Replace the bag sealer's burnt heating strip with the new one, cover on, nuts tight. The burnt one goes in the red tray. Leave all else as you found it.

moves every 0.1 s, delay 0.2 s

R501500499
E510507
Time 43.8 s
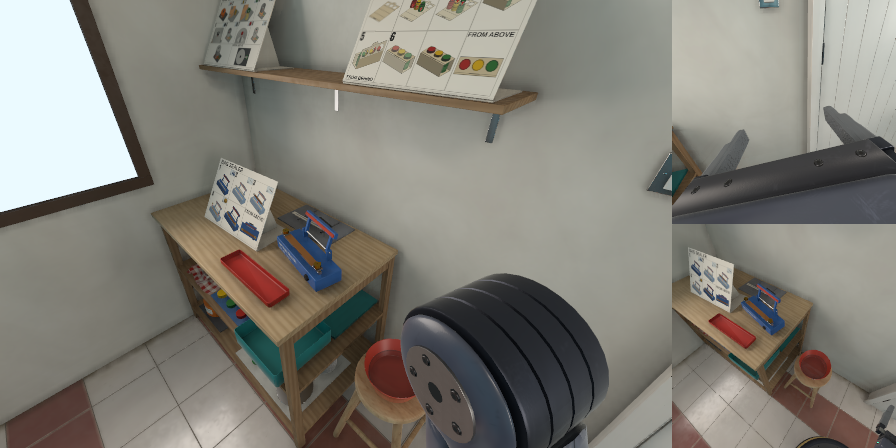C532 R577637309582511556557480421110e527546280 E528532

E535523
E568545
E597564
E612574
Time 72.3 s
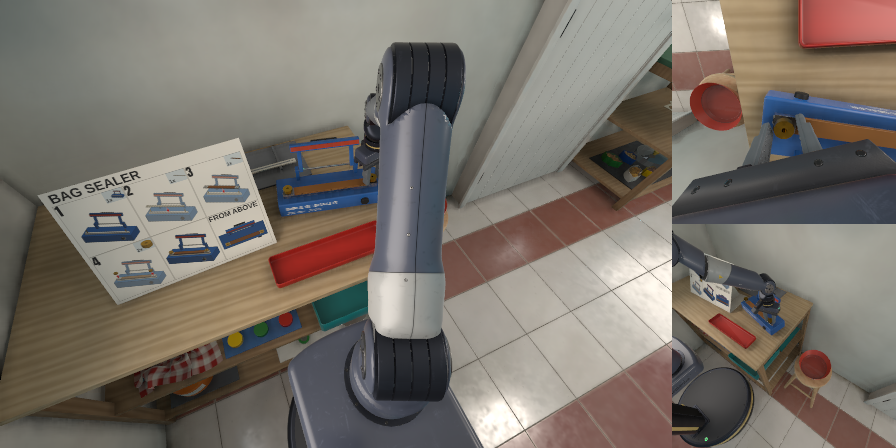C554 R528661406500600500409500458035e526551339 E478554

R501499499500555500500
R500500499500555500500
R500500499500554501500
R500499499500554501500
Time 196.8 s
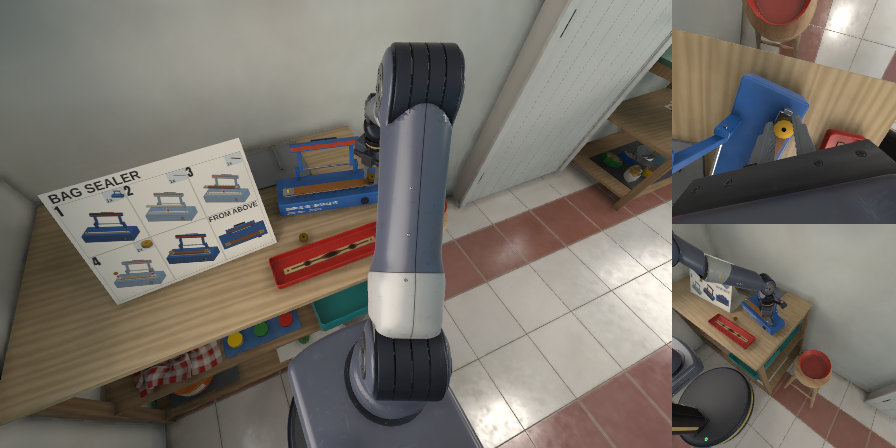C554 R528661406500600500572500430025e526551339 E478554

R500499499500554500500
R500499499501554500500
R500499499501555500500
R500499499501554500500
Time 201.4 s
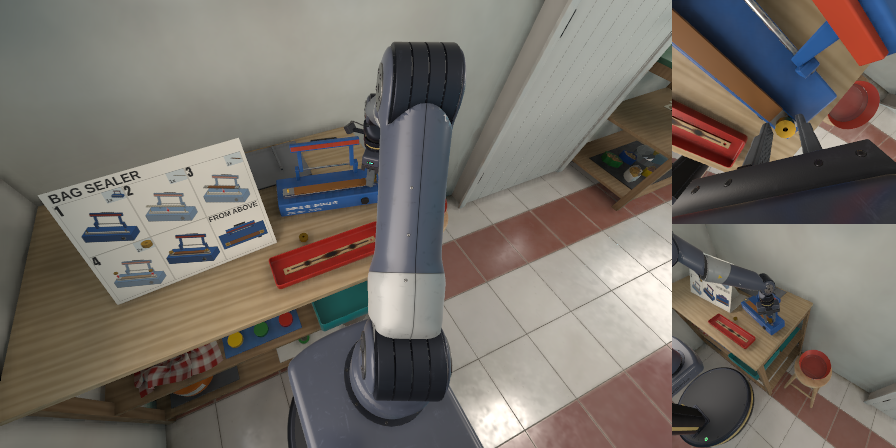C554 R527661406500600500523500597035e526550339 E478554

R500499499500447499500
R500499499500446499500
R500499499500446500500
R500500499500446500500
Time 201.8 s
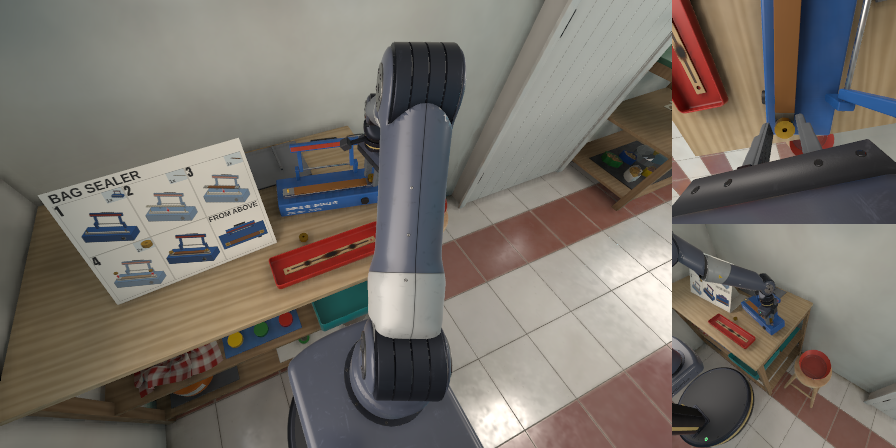C554 R527661406500600500436500577035e526550339 E478554

R501500499500446500500
R501499499500446499500
R500499499500445499500
R500499499500446500500
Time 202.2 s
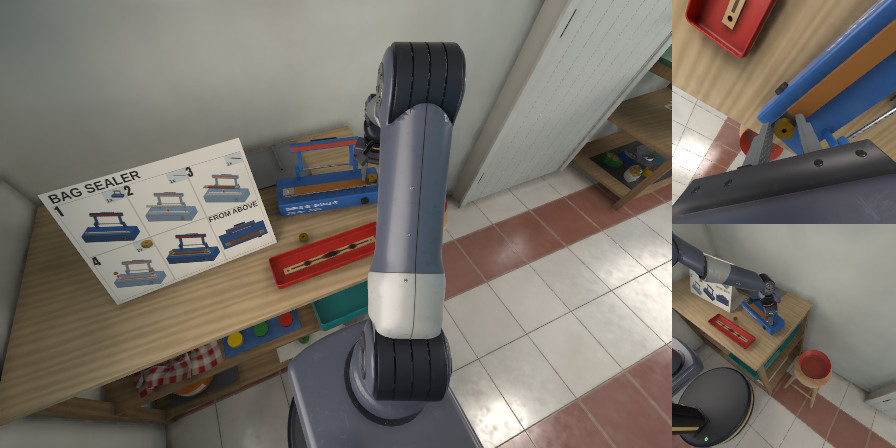C554 R528661406500600500401500516035e526550339 E478554

R500499500499446500500
R500499500500445499500
R500500499500446499500
R501500499500446500500
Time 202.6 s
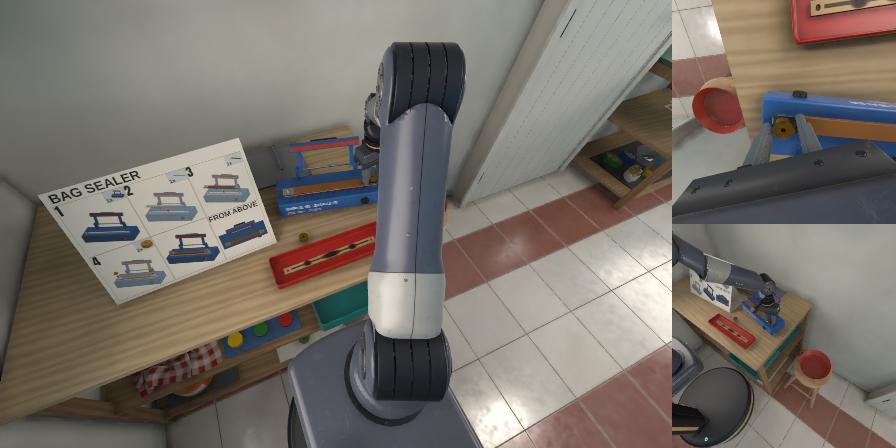C554 R527661406500600500422500438035e526550339 E478554

R501499499500446500500
R500499499500446500500
R500499499500446499500
R500500500500445499500
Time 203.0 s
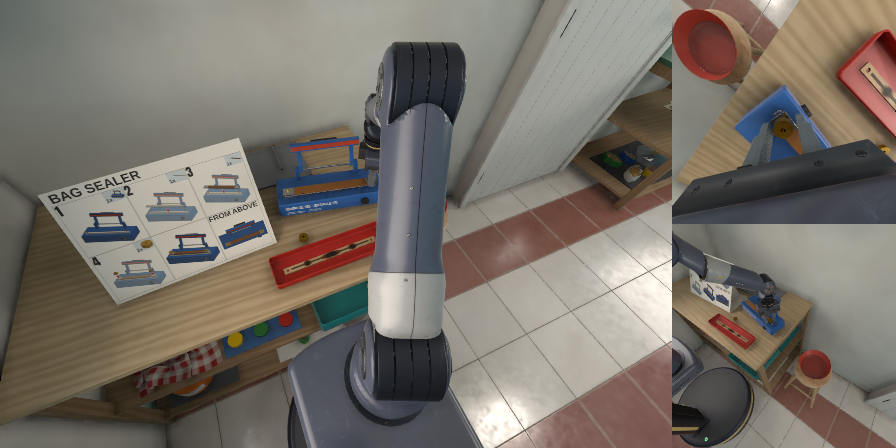C554 R528661406500600500492500400035e526550339 E478554

R500499499500446500500
R500499499500446500500
R501499499500447500500
R500500499500458500500
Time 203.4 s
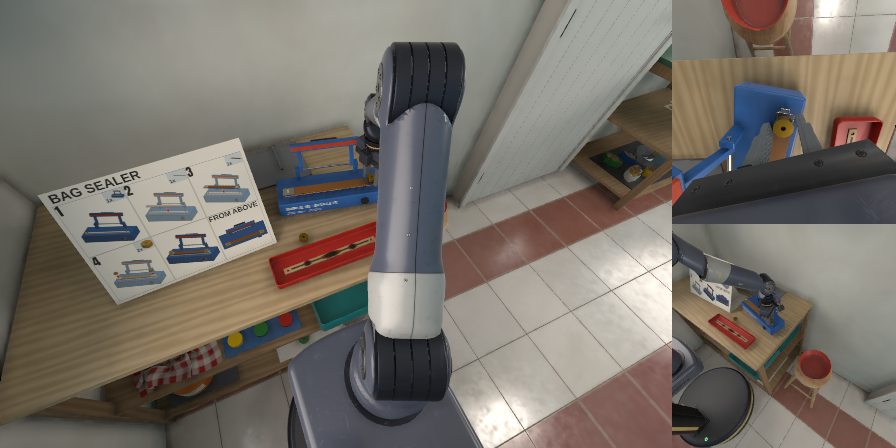C554 R527661406500600500568500426035e526550339 E478554

R500500499500481500500
R500499500500495500500
hold
hold
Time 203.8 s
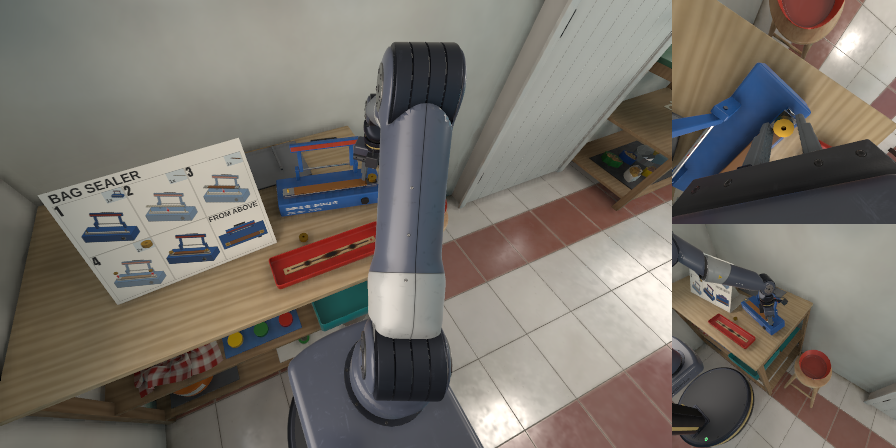C554 R527661406500600500594500466035e526550339 E478554

R501500499500500500465
hold
R500499499
hold
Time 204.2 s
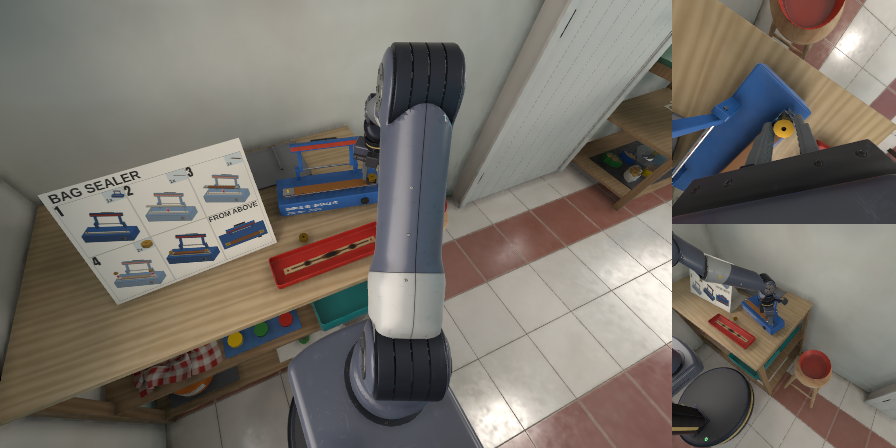C554 R528661406500600500594500467027e526551339 E478554

R500499499500512500500
R500499499500534500500
R500499499500550500500
R500499499500554500500
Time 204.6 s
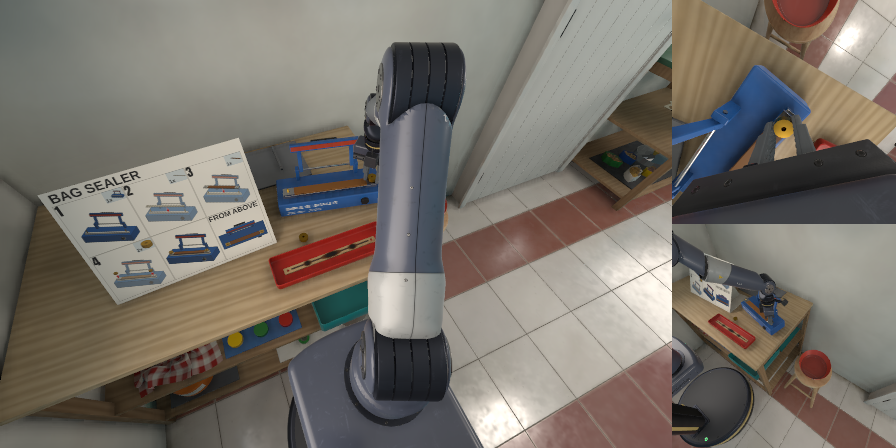C554 R527661406500600500589500454025e526551339 E478554

R500499499501553500500
R500499499501554500500
R500499498500555501500
R501499498500554501500
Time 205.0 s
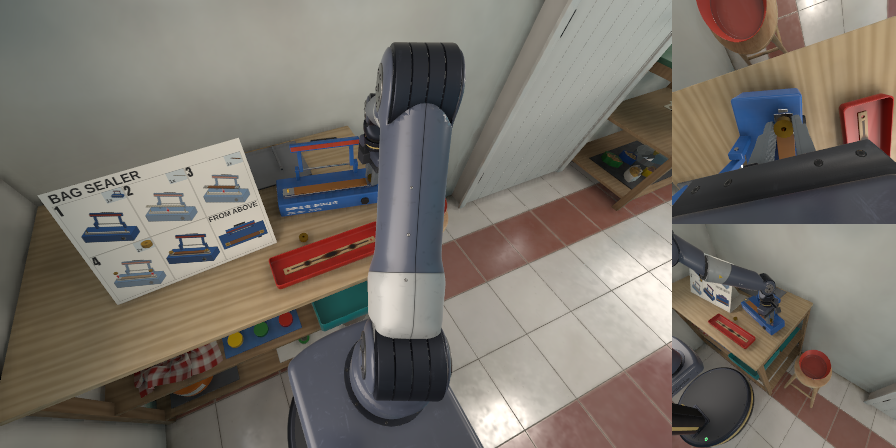C554 R527661406500600500527500404025e526551339 E478554

R501499498500554501500
R501499498500555500500
R500499498500554500500
R500499498500554500500
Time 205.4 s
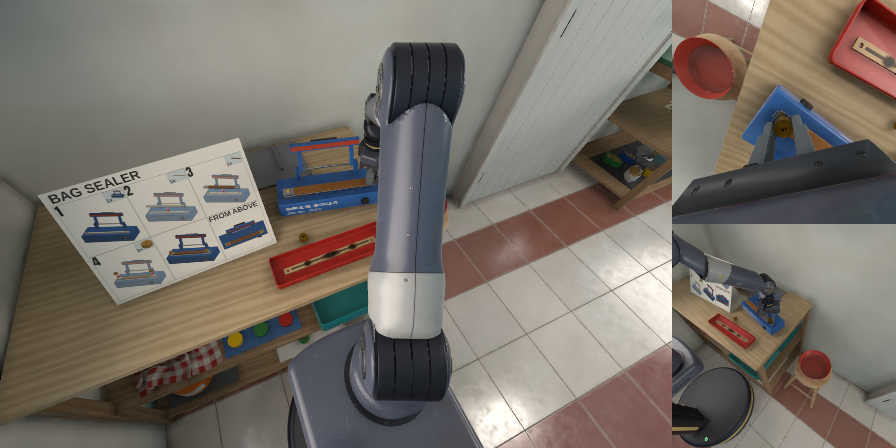C554 R527661406500600500448500415025e526551339 E478554

R500499498500554500500
R500499497501554500500
R500499497501553500500
R500499497500555501500
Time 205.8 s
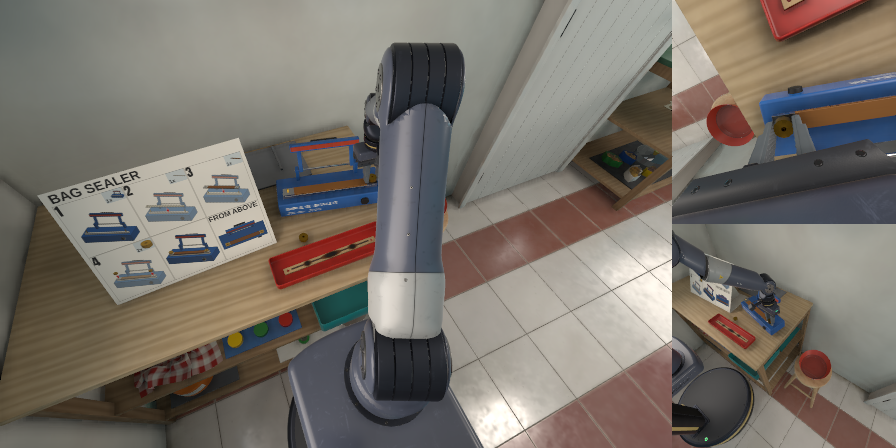C554 R527661406500600500402500480025e526551339 E478554

R500499497500554501500
R500499497500554501500
R499499497500554501500
R499499497500555501500
